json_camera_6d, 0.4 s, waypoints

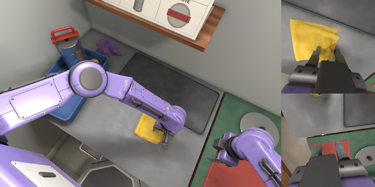R 278 222 625, -11 41 90, 47 -78 41, 46. L 97 178 788, -12 42 90, 91 41 -7, 50. Base. Camera 798, 4 -45 -89
{"right": {"position": [0.278, 0.222, 0.625], "rotation": [-0.877, -0.469, 0.102, 0.466, -0.782, 0.414], "gripper": 0.046}, "left": {"position": [0.097, 0.178, 0.788], "rotation": [0.397, -0.810, 0.431, 0.910, 0.409, -0.068], "gripper": 0.050}, "base": [0.000, 0.000, 0.000]}

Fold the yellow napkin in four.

{"right": {"position": [0.277, 0.222, 0.625], "rotation": [-0.877, -0.469, 0.102, 0.466, -0.782, 0.413], "gripper": 0.046}, "left": {"position": [0.096, 0.180, 0.792], "rotation": [0.397, -0.810, 0.431, 0.910, 0.409, -0.068], "gripper": 0.050}, "base": [0.000, 0.000, 0.000]}
